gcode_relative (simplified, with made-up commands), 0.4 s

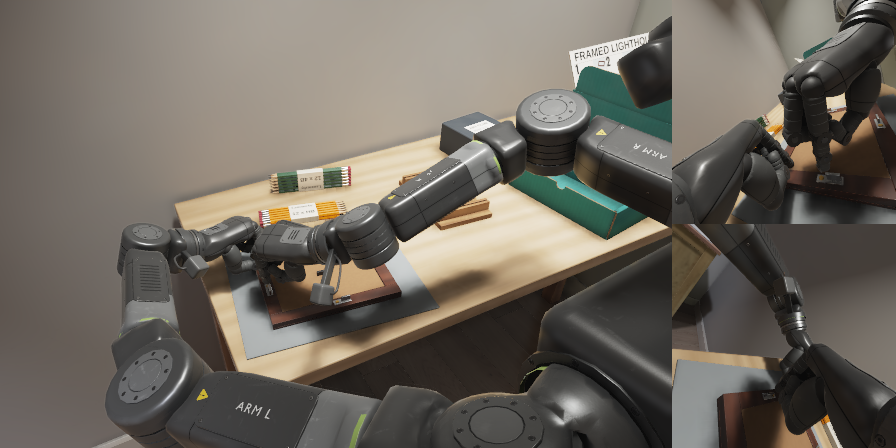R 548 201 47, 40 13 -91, 68 62 39, 0, tips 21 44 80, 18 47 124, 7 44 75, -10 40 66, -22 39 60. L 612 177 24, -8 -54 -84, -36 80 -48, 0, tips 21 -44 80, 20 -47 124, 6 -44 74, -10 -40 66, -23 -39 60. Base. Camera -43 396 608, 70 -39 -60, -50 -87 -2

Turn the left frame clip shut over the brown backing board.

T1 G91 G1 X-7.1 Y1.5 Z-15.0 A-2.1 B-1.3 C6.4 S0.0
T2 G91 G1 X-0.3 Y0.0 Z0.2
T2 M100 (index) 0.8 -0.5 1.0
